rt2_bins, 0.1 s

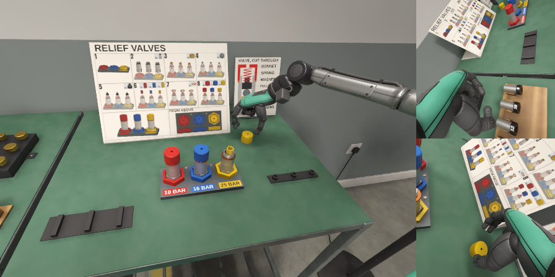R 579 -358 67, -1 0 -100, 78 63 0, 54, tips 14 12 124, 24 81 125, 6 81 125, -10 40 66, -21 39 59. L 521 361 153, 0 0 -100, -51 86 0, 13, tips 17 -27 107, 17 -67 108, 6 -43 74, -10 -41 66, -22 -40 59. Base. Head -22 31. Camera 150 -34 432, 71 -32 -63, -37 -93 6

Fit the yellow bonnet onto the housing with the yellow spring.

0 130 123 125 128 128 141 112 128 128 128 128 128 128 128 128 128 128 128 128 128 128 128 128 128 128 128 128 128 220 128 128 128 128 128 128 128 128 128 128 128 128 128 128 128 128 128 128 128 128
